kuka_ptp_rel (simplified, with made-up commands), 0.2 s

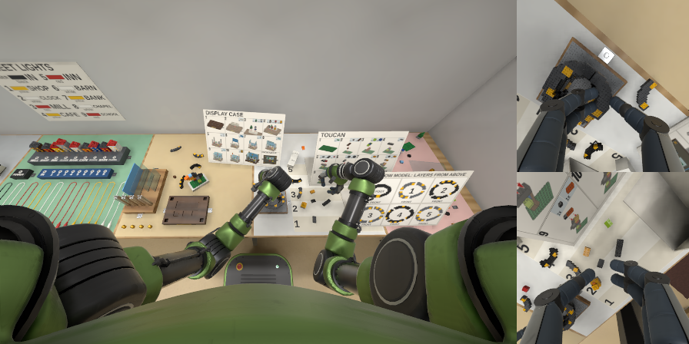R joints 25 -1 119 38 -99 123, 452 -321 133, 0 0 -100, -71 -71 0, 21, tips 0 -20 145, 12 19 146, -12 18 147. L joints -42 9 95 -37 -93 -110, 460 -41 68, -3 -1 -100, 83 55 -3, 16, tips 0 18 146, 12 -15 147, -12 -15 147. Torso joints 664. Base. Head 0 59. Camera 101 -1 854, 51 0 -86, 0 -100 0

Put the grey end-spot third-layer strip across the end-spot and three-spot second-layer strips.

R: GRIP(21.2)
L: PTP_REL {A1 -0.13, A2 -0.17, A3 -0.31, A4 -0.01, A5 0.31, A6 0.39}
L: GRIP(1.0)
